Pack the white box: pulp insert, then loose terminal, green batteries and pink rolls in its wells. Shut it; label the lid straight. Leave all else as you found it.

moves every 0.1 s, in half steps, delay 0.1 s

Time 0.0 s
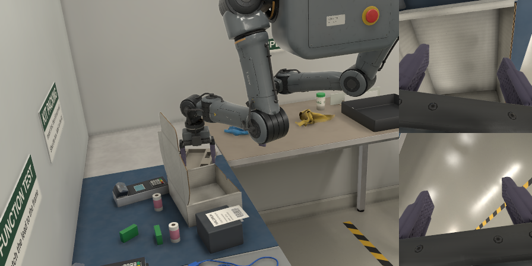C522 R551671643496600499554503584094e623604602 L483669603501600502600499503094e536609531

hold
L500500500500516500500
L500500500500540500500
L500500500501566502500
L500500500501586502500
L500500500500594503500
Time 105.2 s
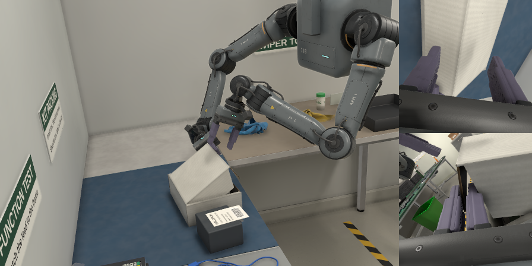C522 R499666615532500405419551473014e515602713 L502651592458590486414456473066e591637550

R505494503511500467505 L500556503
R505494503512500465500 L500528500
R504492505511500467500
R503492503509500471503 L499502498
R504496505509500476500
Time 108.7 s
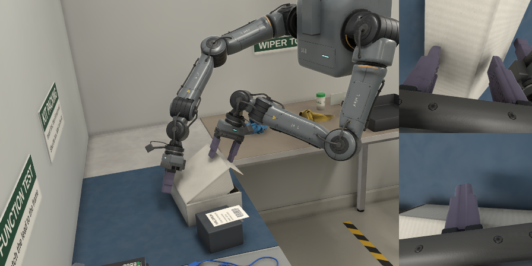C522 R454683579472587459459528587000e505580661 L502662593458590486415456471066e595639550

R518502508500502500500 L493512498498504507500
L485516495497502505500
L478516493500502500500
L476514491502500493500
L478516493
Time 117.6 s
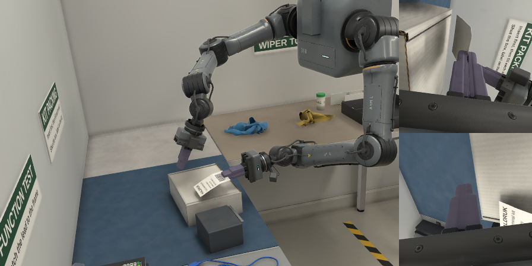C522 R466661581457589487585545527000e505582662 L500667576406513469488401495000e612642546

L471512570504502489500
L483516541502500493500
L493512517502500496500
L498504504
hold
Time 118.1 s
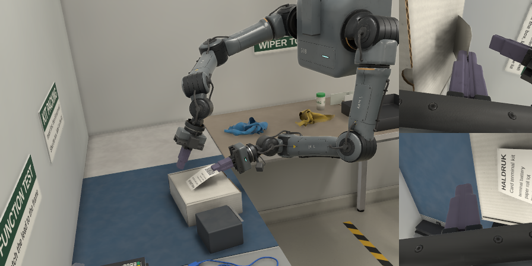C522 R466661581457589487585545527000e505582662 L494670590407521470480402494000e607644556

hold
R512522505 L500510500
R525544507e504520507 L500522500
R532560509e505524506 L503526500
R528562507 L501522502
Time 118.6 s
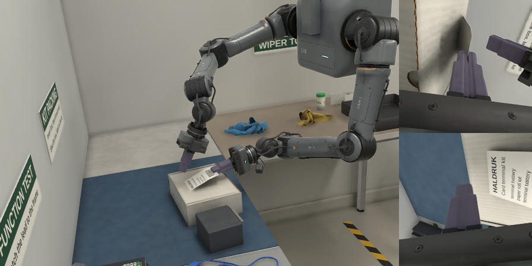C522 R469666582457589487585545527000e505584663 L494673589407521470480402493000e607644557

R517556504 L500514500
R504544502
R500530500
R500518500
R500512500
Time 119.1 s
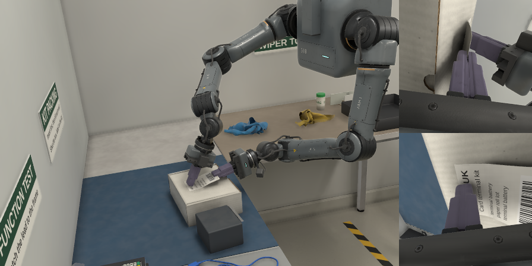C522 R473679583457589487585545526000e508590663 L494676590407521470480402493000e607644558

hold
R501510502500500500500
hold
hold
L500494500500502500513
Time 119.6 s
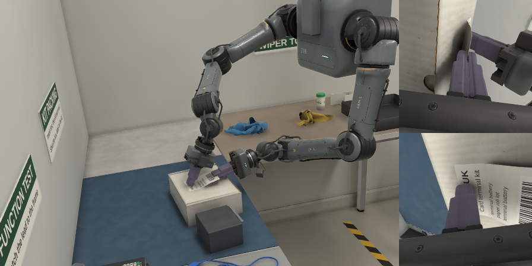C522 R473679583456589487585546526000e508591663 L494676590407521470480402494000e607644558

L500490500
L501492502
L507496502
L525492507
R503508500 L542488511500500500507
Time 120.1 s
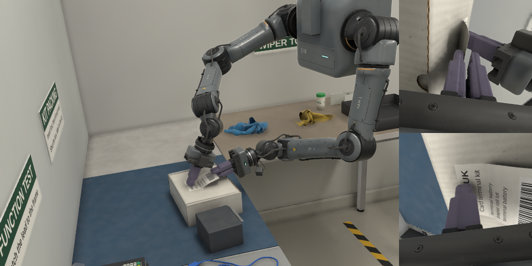C522 R473679583456589487585546526000e508591663 L494674589407521471480402494013e607644557

R507500502 L558484502
R515492505 L567478489500500500512e557502479
R539492511 L574474475e578500477
R554496516 L573472465501500502508e584496471
R542508514 L562476464e571494472
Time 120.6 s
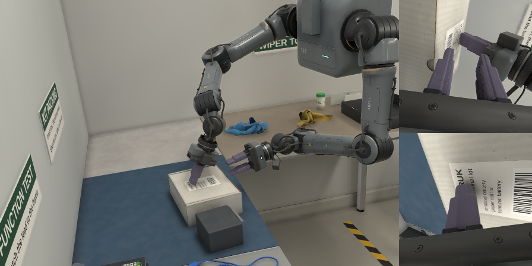C522 R479678585457589487585546527000e507591666 L512668587407522471479402493039e626644551

R518514505 L547480472e561492484
R504512502 L524488484498500501500e537494497
R501508502 L507496496
R505498503
R515490505
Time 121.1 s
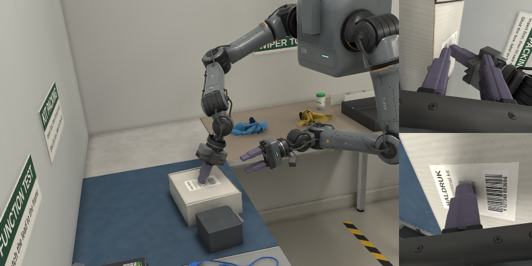C522 R483679586456589486585546526000e507592667 L521664582407521471480402494040e635643549

R537492512
R551498516
R540508512
R520514504
R504512502
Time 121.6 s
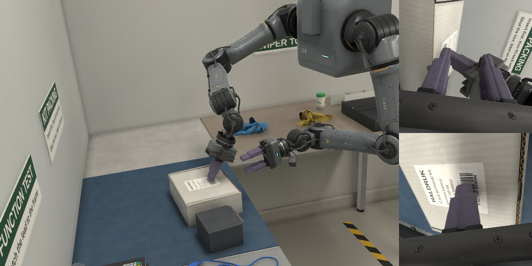C522 R492679589456589486585546527000e508595669 L521664582407521471480402494040e635643549

R500504500
R500486500
R498462501500500500520e492480499
R491440505e486466505 L500500500
R484428512500500500540e480448507
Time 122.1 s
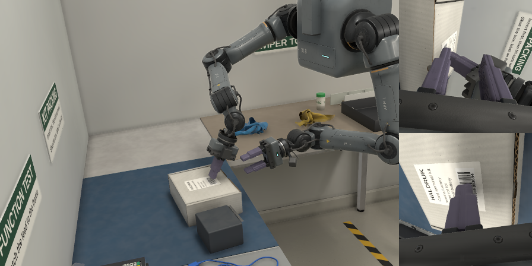C522 R493675589456589486585546526000e507593669 L521664582407521471480402494040e635643549

R478424517500500500540e474422510
R475426520500500500540e474404510
R476436518502500499538e481418512
R482450516e489438509
R491472508e495464504
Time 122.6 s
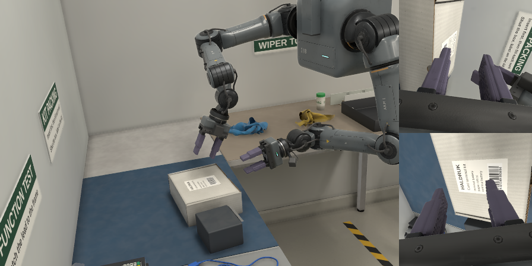C522 R487656594456589486585546527061e501573672 L521664582407521471480402494040e635643549

Re497488503
hold
hold
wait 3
R499500498
hold
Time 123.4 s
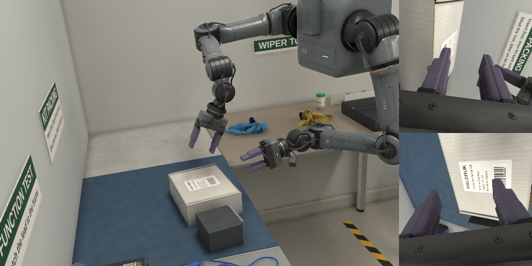C522 R486652595457589487585545527070e500568672 L521664582407521471480402494040e635643549

hold
hold
hold
hold
hold
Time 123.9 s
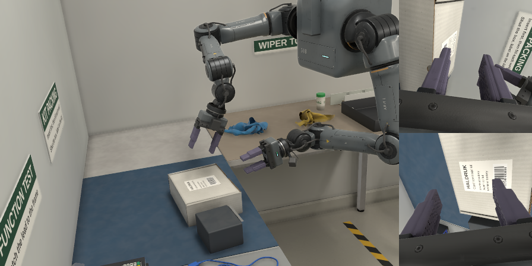C522 R485652595457589487585545527070e500568672 L521664582407521471480402494040e635643549

hold
hold
hold
hold
hold
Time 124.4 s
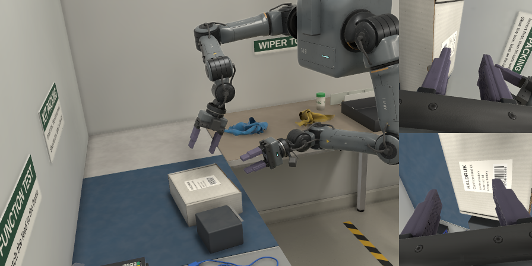C522 R485652595457589487585545527070e500568672 L521664582407521471480402494040e635643549

done
